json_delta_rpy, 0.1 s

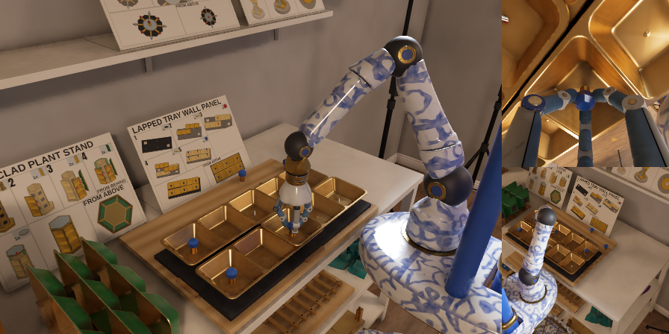R 367 219 84, 0 0 -100, -96 -26 0, 24, tips 0 -21 146, 18 9 146, -16 9 146. Base. Camera -181 977 810, 59 -63 -50, -72 -69 1

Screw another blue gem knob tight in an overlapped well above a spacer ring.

{"arm": {"rotation": {"roll": 0.1, "pitch": 0.2, "yaw": -12.3}, "grip": 0.06}}
